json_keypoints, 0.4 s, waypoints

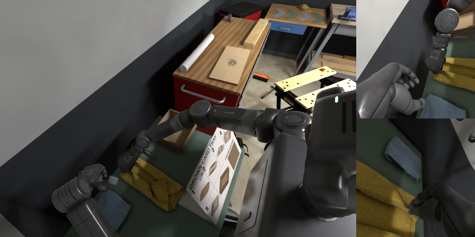R 592 -16 834, 22 2 -97, 30 95 9, 0, tips 17 42 126, 23 52 126, 8 49 127, -13 47 122, -28 49 110. L 564 112 1013, 0 0 -100, -69 73 0, 35, tips 15 -22 125, 21 -72 125, 4 -72 125, -12 -73 122, -28 -75 109. Base. Camera 170 188 1689, 31 -57 -76, -89 -46 -2
{"right": {"points": [565.4, -18.7, 950.6, 589.3, -25.7, 832.7, 595.4, -6.7, 834.5], "thumb": [16.8, 41.8, 125.9], "index": [23.5, 52.5, 126.4], "middle": [7.8, 48.9, 126.8], "ring": [-12.8, 47.2, 122.0], "little": [-27.6, 48.7, 109.7]}, "left": {"points": [564.1, 112.0, 1133.3, 545.3, 132.3, 1013.3, 583.3, 92.2, 1013.3], "thumb": [14.7, -21.7, 124.8], "index": [21.0, -72.0, 125.2], "middle": [4.1, -71.8, 125.1], "ring": [-12.3, -73.0, 121.9], "little": [-27.5, -74.5, 109.4]}, "base": [0.0, 0.0, 0.000]}

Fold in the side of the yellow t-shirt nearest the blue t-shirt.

{"right": {"points": [564.6, -22.4, 945.5, 588.5, -29.3, 827.7, 594.4, -10.3, 829.5], "thumb": [18.2, 75.0, 111.1], "index": [18.6, 31.9, 117.1], "middle": [4.9, 38.4, 121.4], "ring": [-12.8, 47.1, 122.0]}, "left": {"points": [564.1, 111.8, 1133.5, 545.3, 132.1, 1013.5, 583.2, 92.0, 1013.5], "thumb": [14.5, -21.8, 124.9], "index": [21.0, -72.2, 125.2], "middle": [4.1, -72.7, 124.7], "ring": [-12.3, -73.8, 121.9], "little": [-27.6, -74.2, 109.4]}, "base": [0.2, -0.2, 0.000]}
